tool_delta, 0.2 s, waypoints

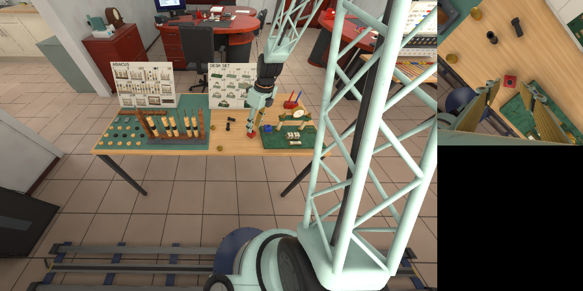R 206 600 621, 0 100 0, 76 0 65, 60. Base. Camera 1447, 0 79 62, 100 0 0

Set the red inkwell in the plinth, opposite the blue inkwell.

R500500523 B500500500
